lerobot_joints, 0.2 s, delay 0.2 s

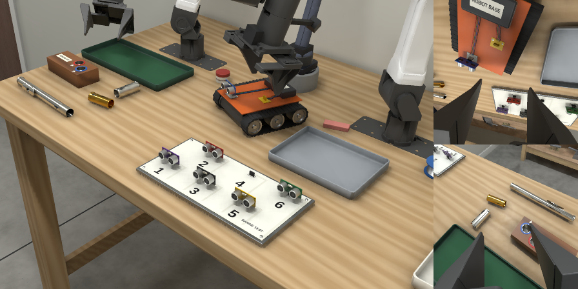R joints -54 -14 139 52 40 83, 301 -362 118, 63 43 -65, 65 -75 14, 75. L joints 44 -6 109 60 87 31, 240 82 126, 17 -24 -96, 25 95 -19, 75. Camera 1038 653 603, -63 -55 -54, -67 74 2
{"right_j1.pos": -53.7, "right_j2.pos": -13.8, "right_j3.pos": 139.1, "right_j4.pos": 52.2, "right_j5.pos": 40.4, "right_j6.pos": 82.5, "right_grip.pos": 100, "left_j1.pos": 44.1, "left_j2.pos": -5.6, "left_j3.pos": 109.0, "left_j4.pos": 59.7, "left_j5.pos": 87.0, "left_j6.pos": 31.2, "left_grip.pos": 100}

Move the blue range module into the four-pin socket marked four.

{"right_j1.pos": -53.7, "right_j2.pos": -13.8, "right_j3.pos": 139.1, "right_j4.pos": 52.2, "right_j5.pos": 40.4, "right_j6.pos": 82.5, "right_grip.pos": 100, "left_j1.pos": 60.6, "left_j2.pos": 10.7, "left_j3.pos": 92.8, "left_j4.pos": 66.1, "left_j5.pos": 93.9, "left_j6.pos": 38.4, "left_grip.pos": 100}
